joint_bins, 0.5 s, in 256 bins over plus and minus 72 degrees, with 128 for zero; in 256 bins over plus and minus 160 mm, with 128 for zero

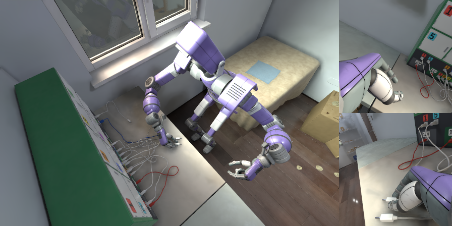R joints 79 34 -66 100 93 -44 18, 440 71 13, -50 57 -64, 75 66 0, 2, tips 16 35 125, 16 59 126, 7 44 74, -10 40 66. L joints -4 37 67 126 95 -68 38, 358 402 163, 42 -73 -54, -86 -50 0, 12, tips 15 -27 124, 15 -66 126, 7 -43 74, -10 -40 66. Torso joints 343. Base. Camera 674 400 1006, -30 -45 -84, -76 64 -7

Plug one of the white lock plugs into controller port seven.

128 128 128 128 128 128 128 1 128 132 125 128 124 126 128 128 125 128 128 125 128 128 128 128 128 128 128 34 128 128 128 128 128 128 128 128 128 128 128 128 128 128 128 128
